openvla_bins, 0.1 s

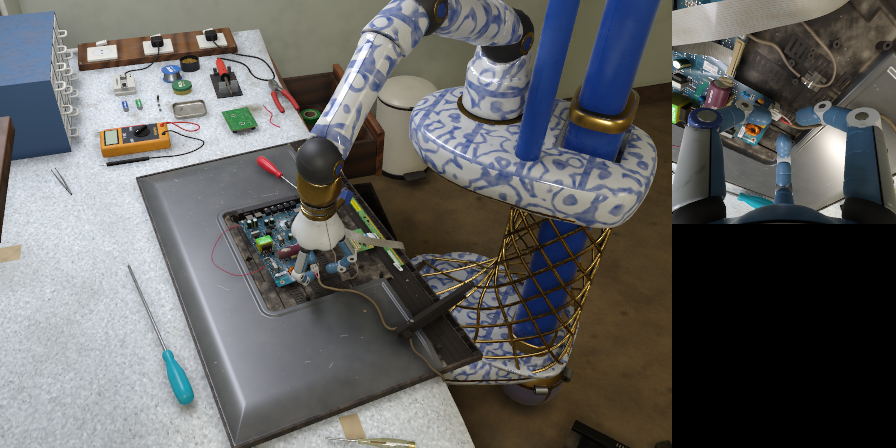R -34 85 1186, -3 73 69, 46 62 -63, 31, tips 0 -24 133, 20 12 133, -20 12 133. Camera 1634, 1 -77 -64

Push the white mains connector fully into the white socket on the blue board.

129 129 127 128 128 128 56 128 128 128 128 128 128 128 128 128
